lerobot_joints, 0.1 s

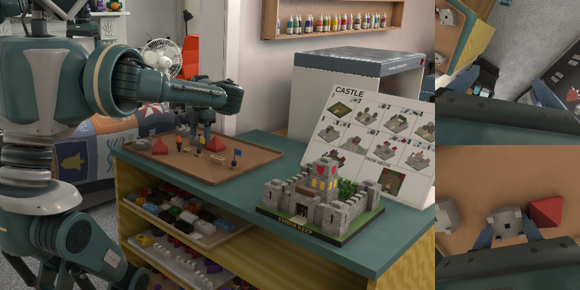R joints 73 40 -80 84 -103 88 61, 522 -224 823, -1 0 -100, -31 -95 0, 54. L joints 127 42 -110 87 -63 98 -137, 478 233 1102, 0 0 -100, 0 100 0, 110. Torso joints 344. Base. Camera -820 -830 1322, 88 35 -33, 38 -93 2
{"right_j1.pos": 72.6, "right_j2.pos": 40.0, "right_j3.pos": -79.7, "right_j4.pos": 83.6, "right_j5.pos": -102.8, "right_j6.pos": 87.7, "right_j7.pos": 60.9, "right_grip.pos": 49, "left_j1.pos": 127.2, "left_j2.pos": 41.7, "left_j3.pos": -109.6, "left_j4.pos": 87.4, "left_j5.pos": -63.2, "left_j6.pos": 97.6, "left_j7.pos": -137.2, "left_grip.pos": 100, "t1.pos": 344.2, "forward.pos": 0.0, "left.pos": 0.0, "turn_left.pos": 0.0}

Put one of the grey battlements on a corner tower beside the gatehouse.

{"right_j1.pos": 73.1, "right_j2.pos": 40.1, "right_j3.pos": -79.5, "right_j4.pos": 83.9, "right_j5.pos": -102.5, "right_j6.pos": 88.3, "right_j7.pos": 61.0, "right_grip.pos": 42, "left_j1.pos": 127.3, "left_j2.pos": 41.7, "left_j3.pos": -109.6, "left_j4.pos": 87.5, "left_j5.pos": -63.2, "left_j6.pos": 97.6, "left_j7.pos": -137.2, "left_grip.pos": 100, "t1.pos": 344.2, "forward.pos": -0.2, "left.pos": -0.1, "turn_left.pos": 0.0}
